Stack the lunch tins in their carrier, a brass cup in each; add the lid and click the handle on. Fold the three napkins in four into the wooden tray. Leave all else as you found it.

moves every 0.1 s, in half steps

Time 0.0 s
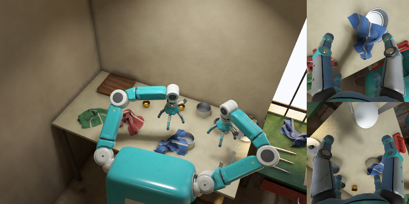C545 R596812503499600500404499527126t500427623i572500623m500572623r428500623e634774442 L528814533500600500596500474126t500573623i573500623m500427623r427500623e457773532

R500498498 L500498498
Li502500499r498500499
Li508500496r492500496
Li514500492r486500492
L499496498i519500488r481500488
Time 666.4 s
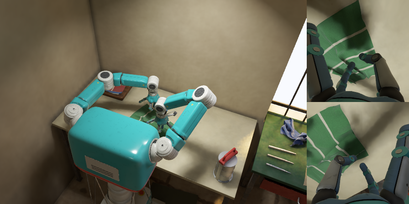C545 R514844538500600500460500409013t500488623i597500608m500514623r404500609e566748510 L503842583500600500540500592016t500512623i596500609m500482623r404500609e430786584

R489526475t500505500m500495500 L546526480t500495500m500504500
R491530477t500505500m500495500 L539534480500500500500t500495500m500505500
R492530480t500505500m500494500e488514518 L531536483t500495500m500505500
R495528486t500505500m500494500e486512517 L524534485t500495500m500505500
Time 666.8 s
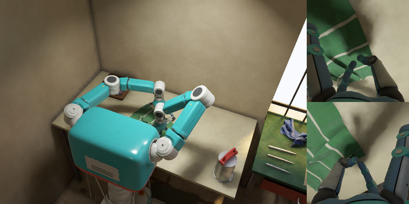C545 R512851533500600500459500409001t500494623i597500608m500509624r404500609e564750514 L511850579500600500541500591006t500506623i596500609m500487623r404500609e440790579

R496520491t500503500m500494500e493512513 L517526488m500505500
R496512491t500504498i499500501m500493497 L512518491m500505500
R497504495t500511494i496500503m500483490r504500503 L505508495m500505500
Rt500505498i495500504m500493496r505500504 Lm500506500
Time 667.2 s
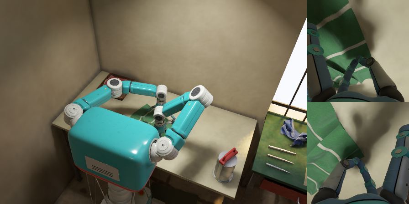C545 R511855532500600500460500409000t500496623i595500609m500505624r405500609e563752516 L514854577500600500541500591000t500503624i596500609m500492624r404500609e443793576

R500498500t500504498i495500504r505500504 Lt500497499m500504498
Rt500503498i496500503m500495497r504500503 Lt500490494i498500502m500514491r502500501
Rm500495497 Lt500496497i495500504m500506496r505500504
Lt500496498m500506497r505500504
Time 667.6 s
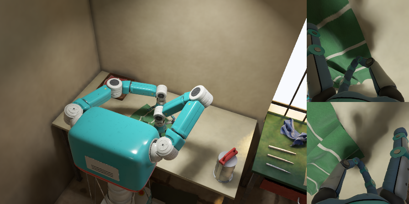C545 R511855532500600500460500409000t500496624i590500613m500506624r410500613e563752516 L514854577500600500541500591000t500502623i594500610m500493623r406500610e442793576

Rt500504497i498500501m500494496r502500501 Lt500497498i495500504r505500504
Ri498500502r502500502 L500498498i495500504m500505497r505500504
R499502498i498500502r502500502 L500502498i495500503r505500503
R499506498t500503498 L500506500t500497498
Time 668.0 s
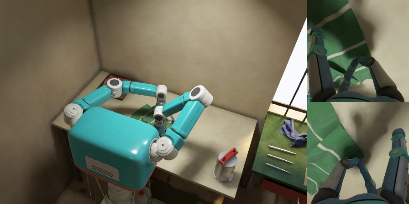C545 R511855532500600500460500409000t500496623i589500615m500506623r411500615e563753516 L514855577500600500541500591000t500503623i588500615m500493623r412500615e443793576

R499510496i498500501r502500501 L500512500i498500501r502500501
R499514496i499500500m500495497 L498516500
R499514496i499500500 L499516498
R499512496t500503498 L500512500t500497498
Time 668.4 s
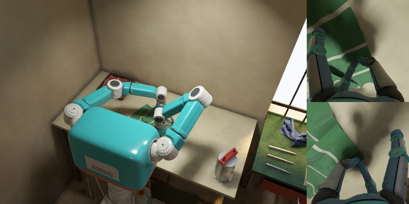C545 R511858531500600500460500409000t500496623i586500616m500506623r414500616e562755517 L514858578500600500541500591000t500503623i586500616m500493623r414500616e443795576

R499508498 L500508500
R499504498 L500504498
hold
Lt500497498m500504497
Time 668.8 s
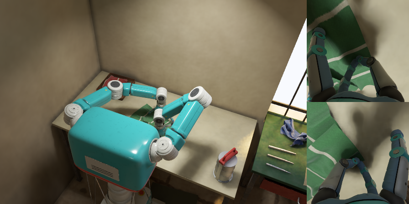C545 R511860531500600500459500409000t500496623i586500616m500506623r414500616e562756518 L515860578500600500541500591000t500503623i586500616m500493623r414500616e443796575

hold
Rt500502498 Lm500504498
Lt500498498
R500498500m500496498
R500500500
Rm500496498
R499500498
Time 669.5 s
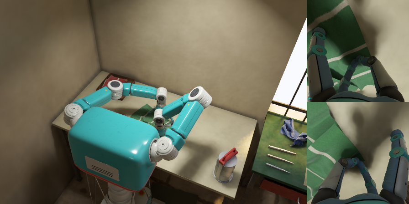C545 R511860531500600500460500409000t500495622i586500616m500506623r414500616e562757518 L515860578500600500541500591000t500504622i586500616m500494623r414500616e443796575

R499500498
R500500498
R500500500
R500500500
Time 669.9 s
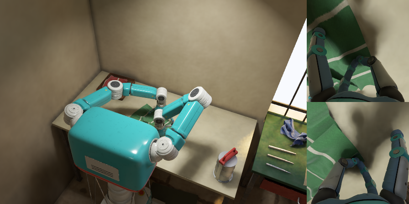C545 R511861531500600500460500409000t500495622i586500616m500506623r414500616e562757519 L515860578500600500541500591000t500504622i586500616m500494623r414500616e443796575

R499502498t500506497i501500500m500492495
Rt500515492i500500501m500480487
Rt500522485i496500502m500471476r503500502
Ri495500503m500471476r505500503
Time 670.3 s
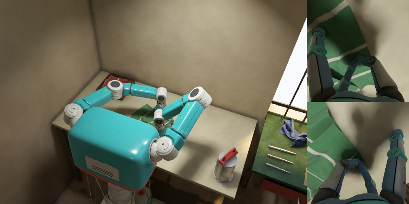C545 R511861531500600500460500409000t500497622i586500616m500505622r414500616e562757519 L515860578500600500541500591000t500504622i586500616m500494623r414500616e443796575

Rt500521485r506500503
Ri494500503r506500503
Ri494500503r505500503
Ri494500503m500470475 L498500500
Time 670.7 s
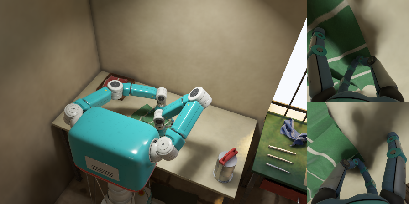C545 R511861531500600500460500409000t500498622i579500620m500505622r421500620e562757519 L515860578500600500541500591000t500504622i586500616m500494623r414500616e443796575

R500500500t500521484i496500502m500469475r504500502 L498502500m500503498
L498502500
L500502498
L500504498
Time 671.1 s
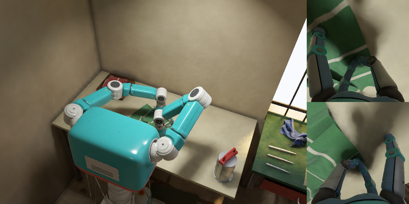C545 R511861531500600500460500409000t500498622i576500622m500505623r424500621e562757519 L514861578500600500541500591000t500504622i586500616m500493622r414500616e443796575

L500504498
L498504500t500490495i501500500m500511493r499500500
Lt500483489i499500501m500522484r501500501
L499504498t500478485i495500503m500528477r505500503
hold
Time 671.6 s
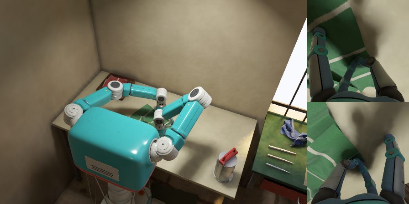C545 R511861531500600500460500409000t500498622i576500622m500505623r424500622e562757519 L515861578500600500541500591000t500501621i586500617m500494622r415500617e443797575

L499504498i494500503r506500503
Lt500479485i494500503m500529477r506500503
Li495500503r506500503
L498504501t500479485i496500502m500530477
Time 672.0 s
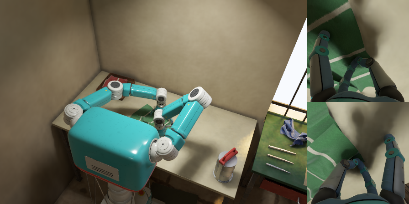C545 R511861531500600500460500409000t500498622i576500622m500505623r424500622e562757519 L515861578500600500541500591000t500501622i579500620m500494622r422500620e443797575

L498504510i497500502
L498504518500498502500r502500501
L497504522t500479484
L497504522
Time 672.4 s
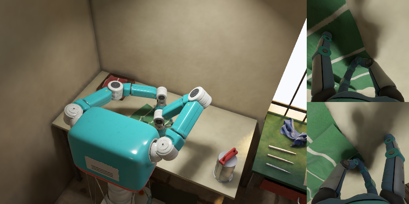C545 R511861531500600500460500409000t500498622i576500622m500505623r424500622e562757519 L515861581500600500540500592000t500500622i576500622m500493623r424500622e444797575

L496504524500500500500
L496504524
L497504522m500530476
L497504522
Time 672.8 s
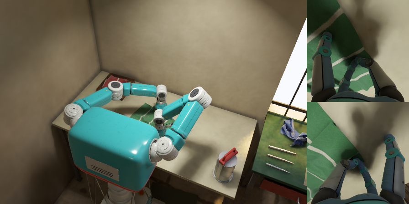C545 R511861531500600500460500409000t500498622i576500622m500505623r424500622e562757519 L514861585500600500540500592000t500500622i576500622m500493623r424500622e444797575

L497504522
L498502524
L498504524
L497504522
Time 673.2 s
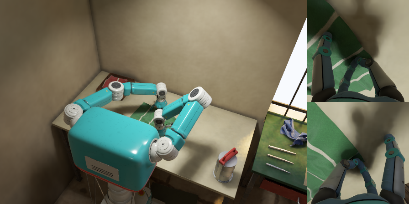C545 R511861531500600500460500409000t500498622i576500622m500505623r424500622e562757519 L514861590500600500540501592000t500500622i576500622m500493623r424500622e445797574

L497502522
L498502518
L500502510
hold
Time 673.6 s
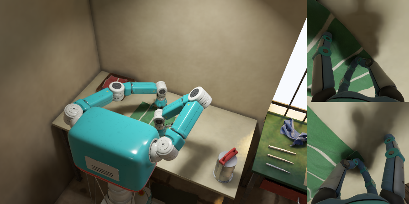C545 R511861531500600500460500409000t500498622i576500622m500505623r424500622e562757519 L514861594500600500540501592000t500500622i576500622m500493623r424500622e446797573

hold
L498504501
L499504506
L499504512
L501504515
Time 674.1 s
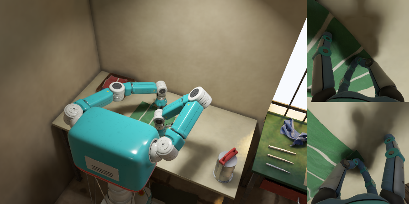C545 R511861531500600500460500409000t500498622i576500622m500505623r424500622e562757519 L514861595500600500540500592000t500500622i576500622m500493623r424500622e446797572

L503504515
L503504515
L502504517
L500504516
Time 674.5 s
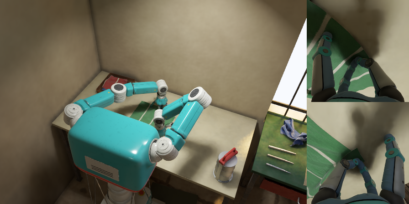C545 R511861531500600500460500409000t500498622i576500622m500505623r424500622e562757519 L515861598500600499540501592000t500500622i576500622m500493623r424500622e449797569

R500500498 L500502516
L500504516
L501504515
hold
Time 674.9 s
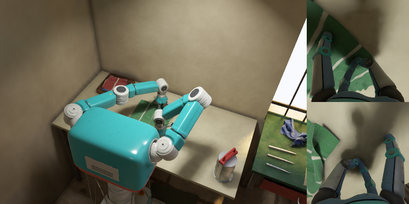C545 R511861531500600500460500409000t500498622i576500622m500505623r424500622e562758519 L515861601500600500540501592000t500500622i576500622m500493623r424500622e454797565

R498500500
hold
hold
R500500500
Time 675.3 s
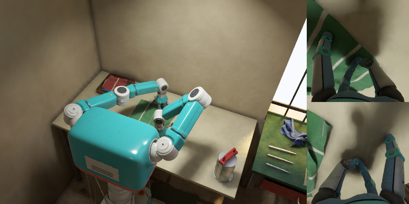C545 R511861531500600500460500409000t500498622i576500622m500505623r424500622e562758519 L515861601500600500540500592000t500500622i576500622m500493623r424500622e454797564

hold
Rt500520484m500470474
R500494500t500514488i502500499m500476480r498500499
R500486502t500496496i510500494m500497493r491500495
R501470502t500476501i512500493m500520500r483500490
R503458505t500472501i515500490m500529502
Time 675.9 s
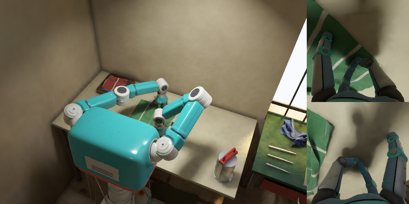C545 R511858531500600500460500409002t500491621i583500618m500506620r417500618e563755517 L515861601500600500540500592000t500500622i576500622m500493623r424500622e454797564

R506452508t500477502i513500491m500526504r490500493
R507452512r493500494
R508454516t500497500i505500496m500505500
R511458521
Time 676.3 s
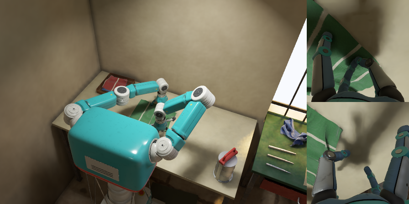C545 R513849534500600500460500409049t500468623i595500609m500531624r405500609e565749512 L515861601500600500540500592000t500500622i576500622m500493623r424500622e454797564

R514460526
R518462529t500501501m500499500
R518462529
R518464529t500501500e508488483
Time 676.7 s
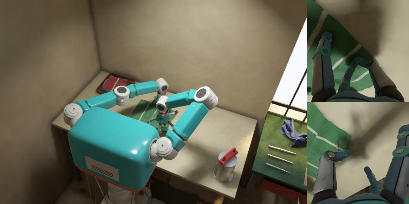C545 R516840540500600500460500408048t500469623i596500609m500531623r404500608e568747508 L515861601500600500540500592000t500500622i576500622m500493623r424500622e454797564

R515470524t500501500m500499500e503490488
R508480516e501494494
R504488509
hold
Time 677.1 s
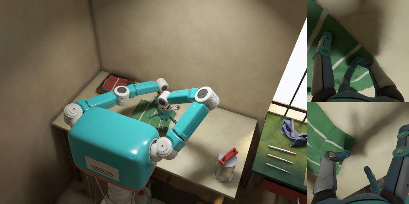C545 R519836544500600500460500409046t500470623i596500608m500530623r404500608e568745506 L515861601500600500540500592000t500500622i576500622m500493623r424500622e454797564

hold
R500498500500498500500t500501500m500499500
R500502500500492500500t500505500m500495500
R501506502500486500500t500505500
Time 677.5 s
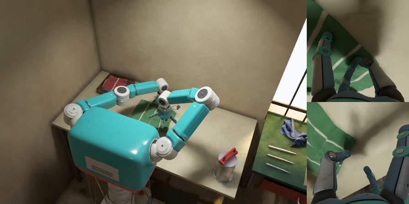C545 R519836544500600500462500408044t500471623i596500608m500529623r404500608e569745506 L515861601500600500540500592000t500500622i576500622m500493623r424500622e454797564

R501510504500480500500t500505500m500495500
R503512505500474500500t500505500m500495500
R503512505500470500500t500505500m500495500
R503514507500468500500t500505500m500495500
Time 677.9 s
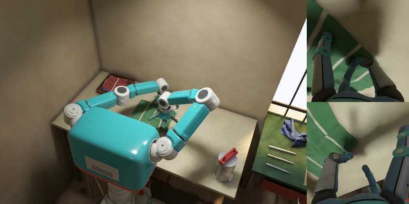C545 R519839545500600500480500402031t500478623i596500608m500523623r404500608e569748507 L515861601500600500540500592000t500500622i576500622m500493623r424500622e454797564

R502516509498466500500t500505500m500494500
R502514509500466500500t500505500m500494500
R503514507500468500500t500505500m500494500
R503512505500468500500t500505500m500494500
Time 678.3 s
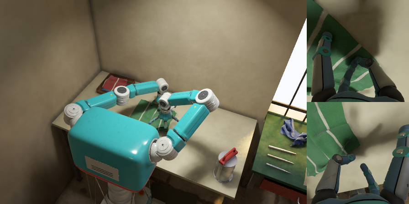C545 R520843547500600500505500400019t500484623i596500608m500516624r404500608e570752509 L515861601500600500540500592000t500500622i576500622m500493623r424500622e454797564

R503512505500466500500t500505500m500494500
R503514505500466500500t500505500m500494500
R503518507500468500500t500505500m500494500e498510508
R503522507500468500500t500505500m500494500
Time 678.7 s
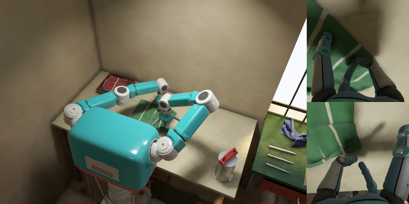C545 R520846548500600500530500405006t500490623i596500608m500510624r404500608e570755511 L515861601500600500540500592000t500500622i576500622m500493623r424500622e454797564

R501522506500470500500t500505500m500493499
R501518504500474500500t500505500m500494499
R501512502500482500500t500506497i499500501m500491495r501500501
R500508500500488500500t500514491i497500503m500480486r503500503
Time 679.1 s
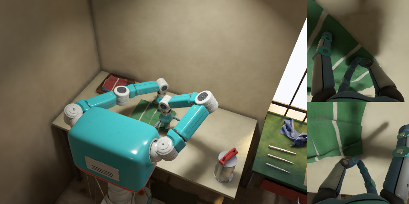C545 R521851549500600500548500412000t500495624i596500609m500505624r404500608e570758512 L515861601500600500540500592000t500500622i576500622m500493623r424500622e454797564

R500504500500494500500t500508495i495500504m500487493r505500504
Rt500504498i495500504m500494497r505500504
Rt500503498i495500504r505500504
R500498498500500500500t500503498i495500504m500494497r505500504
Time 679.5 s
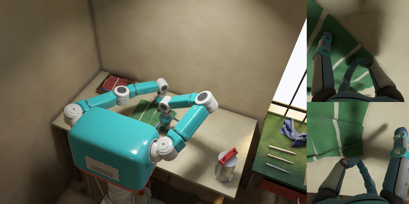C545 R521851549500600500550500414000t500495623i591500613m500505624r409500613e570759513 L515861601500600500540500592000t500500622i576500622m500493623r424500622e454797564

R500496500t500503498m500495497 L498502500i500500499
R501490504500506500500t500496500i499500500m500502499r501500500 L498494500t500490491i505500497m500520485r495500498
R504480509500514500500t500484500i505500496m500516500r495500496 L497486497t500512499i512500493m500497497r486500492
R507470516500520500500t500478500i509500493m500524500r492500494 L495472495t500524501i516500491m500480500r484500490
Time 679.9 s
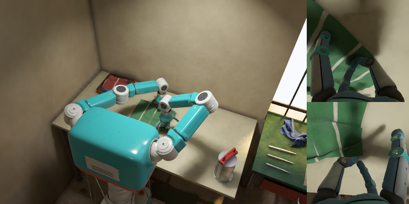C545 R521850550500600500546500411004t500490623i588500614m500507623r411500614e571758512 L515860601500600500540500592000t500503622i580500620m500494621r420500620e452797567

R508464520500526500500t500480500i507500494m500522501 L493460494502502499500t500521501m500477502r486500490
R512466527500532500500t500489500i504500496r496500497 L486458499t500518502i511500492r490500493
R515470534500534500500m500507500 L479464503500500500500t500509500
R517480541500534500500 L467470509t500505500
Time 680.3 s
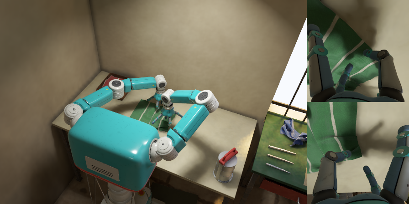C545 R524843557500600500525500403044t500471623i595500609m500528624r404500609e570756511 L512852601500600501541499591041t500527623i594500610m500473623r405500609e445792574

R518488545500532500500t500501500i501500500m500501500 L456476514r499500499
R519494550500532498500t500501500i500500501 L450480519
R521496552500532498500i500500501 L450482521
R521498552502534500500m500499500 L448482521
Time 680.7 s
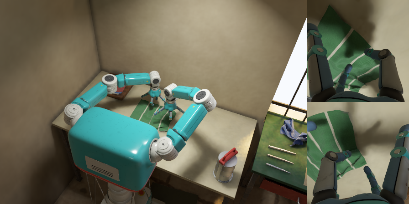C545 R529842568500600499500499400044t500471623i597500608m500529624r404500609e568758514 L502848605500600501541499591044t500529623i595500610m500471623r404500609e433789583

R521498552502534500500 L448482521
R521498552500534500500i501500499e476512525 L448482521
R519498552500532498500 L448482519
R518496547502528499500 L453484518
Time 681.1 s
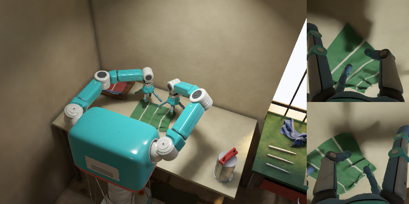C545 R533842579500600499475499403043t500472623i595500610m500529623r404500609e564761519 L491845610500600501541499591044t500529623i595500609m500471623r404500608e422787588

R518498539502526500500 L459484515
R514498528500520500500 L471488512
R508498518500512500500 L480492508
R502496509500506498500 L489494502
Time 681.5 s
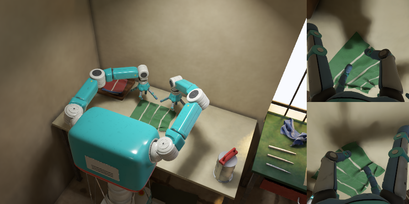C545 R536842586499600500461499408043t500472623i595500610m500529623r404500609e561764522 L484843613500600500541500591044t500529623i595500609m500471623r404500608e415786590

hold
hold
hold
R498502501 L498502500
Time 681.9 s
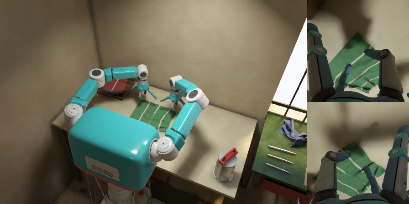C545 R536842587500600500460500408043t500472623i595500610m500529623r404500609e560764523 L484843613500600500541500591044t500529623i595500609m500471623r404500608e415786591

R493508503 L496508501
R491516504 L491516502
R488522506 L489520502
R488524507 L487522501
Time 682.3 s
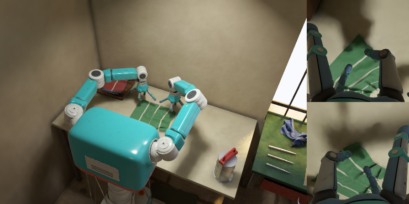C545 R534847588500600499460500408043t500472623i595500610m500529623r404500609e559766524 L482847614500600500541500591044t500529623i595500609m500471623r404500608e414788591

R486524507502500500500 L489522504
R486524507 L489522504
R488524506 L489522502
R491526504 L492524500
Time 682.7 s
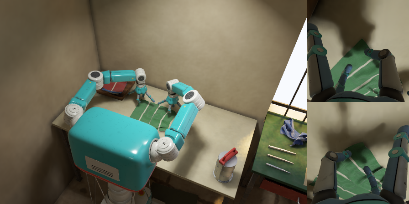C545 R532852590500600500460500408043t500472623i595500610m500529623r404500609e556770527 L480852615500600500541500591044t500529623i595500609m500471623r404500608e412791591

R493526503 L494526501
R496526501 L498526500
R498526500 L499526498
R500518500 L500518498
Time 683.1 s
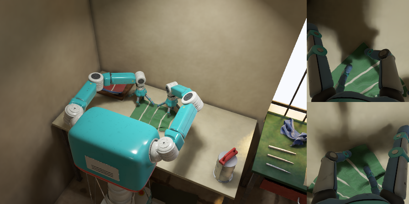C545 R531859590500600500460500408043t500472623i595500610m500529623r404500609e555775528 L479859615500600500541500591044t500529623i595500609m500471623r404500608e412794591

R499510498 L500510498
R499504498
L498500500
hold
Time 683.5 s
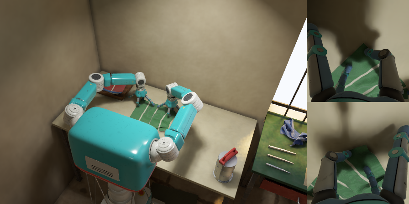C545 R531860590500600500460500408043t500472623i595500610m500529623r404500609e555776528 L479860615500600500541500591044t500529623i595500609m500471623r404500608e412795591

hold
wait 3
R500494498
hold
hold
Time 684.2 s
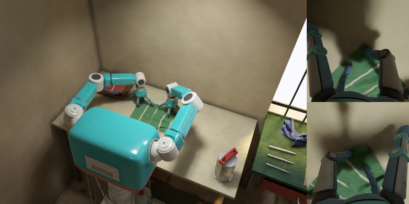C545 R531860590500600500460500408043t500472623i595500610m500529623r404500609e555775528 L479860615500600500541500591044t500529623i595500609m500471623r404500608e412795591

hold
R498500500
R498502500 L500500498
R500504498 L500504498
R500504498 L499506498
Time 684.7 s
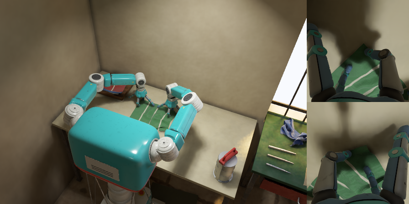C545 R531861590500600500460500408043t500472623i595500610m500529623r404500609e555776529 L480861615500600500541500591044t500529623i595500609m500471623r404500608e412795591

R500504498 L499504498
R498504500 L498506500
R500504500
R500506500
Rm500501500
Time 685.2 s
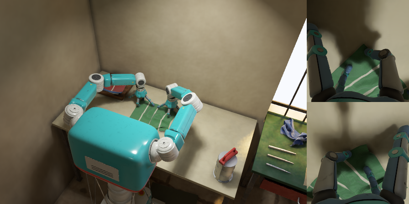C545 R531861591500600500460500408043t500472623i595500610m500528623r404500609e555777529 L479861615500600500541500591044t500529623i595500609m500472623r404500608e412796591

Rt500499500
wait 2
Rt500498500
hold
Lm500499501
Rt500503501m500497501 L498504500t500496500m500504500
hold
R500506498t500504501m500496501 Lt500496500
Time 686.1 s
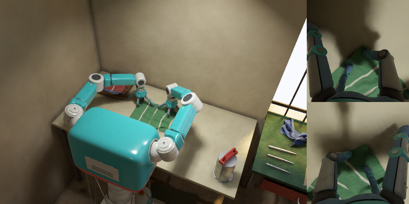C545 R531861591500600501460501408039t500474623i595500610m500527623r404500609e555777529 L479861615500600500541500591038t500525623i595500609m500474623r404500608e412796591

Rt500505500m500495500 Lt500496500m500504500
R499506496t500506500m500495500 Lt500496501m500504501
Rt500506500m500495500 L500506498t500496501
R501504496t500505500m500496500 Lt500496500m500504500
